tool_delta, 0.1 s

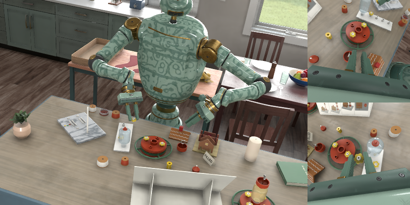R 3 901 1411, 27 70 -66, -93 0 -38, 25. L 264 896 1400, -70 71 -11, -15 1 99, 13. Base. Camera 1855, 5 50 87, 99 -11 0

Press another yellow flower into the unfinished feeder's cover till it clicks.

R523468536495500504475 L500500500 B500500500
